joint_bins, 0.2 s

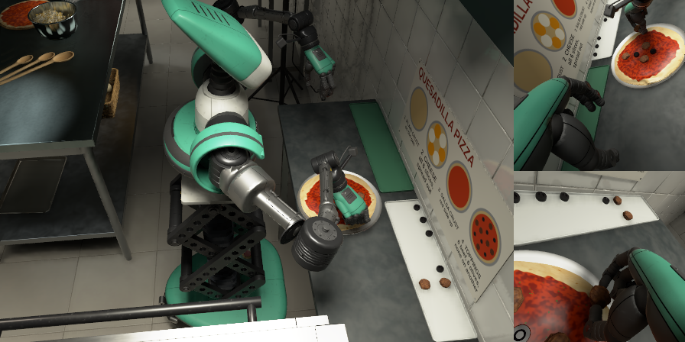R joints 85 56 -102 134 42 -100 135, 391 -194 36, 10 8 -99, 61 -79 -1, 14, tips 17 24 106, 18 64 108, 7 43 69, -10 41 61, -22 40 56. L joints 114 89 -89 138 108 -67 -3, 330 190 236, 1 1 -100, -59 81 0, 62, tips 15 -8 124, 24 -85 125, 6 -86 125, -9 -40 66, -21 -39 59. Torso joints 309. Base. Camera 32 -1015 1162, 6 68 -73, 100 -9 -1

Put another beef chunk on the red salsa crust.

119 121 123 133 119 124 138 30 128 128 128 128 128 128 128 128 128 128 128 128 128 128 128 128 128 128 128 128 128 128 164 128 128 128 128 128 128 128 128 128 128 128 128 128 128 128 128 128 128 128
